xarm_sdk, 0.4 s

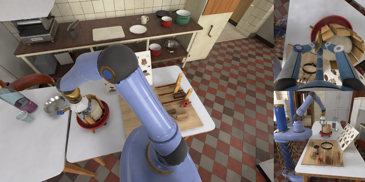R 359 363 201, -6 3 -100, 100 -7 -6, 5, tips 0 -14 147, 7 5 144, -6 6 144. Base. Head -13 54. Camera 11 135 833, 57 -13 -81, -22 -97 0
arm.set_servo_cartesian([359.4, 362.6, 200.9, -176.7, -1.6, 86.0])
arm.set_gripper_position(30)
arm.move_thumb(0.0, -13.7, 147.1)
arm.move_index(7.5, 5.4, 144.2)
arm.move_middle(-6.5, 5.7, 144.5)
base.move(0.0, 0.0, 0.0)
head.move(-12.9, 54.3)

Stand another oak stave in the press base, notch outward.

arm.set_servo_cartesian([358.9, 362.6, 190.6, -176.7, -1.6, 86.0])
arm.set_gripper_position(0)
arm.move_thumb(0.0, 5.2, 136.4)
arm.move_index(5.3, -6.6, 139.6)
arm.move_middle(-3.4, -7.5, 138.8)
base.move(0.1, -0.1, 0.0)
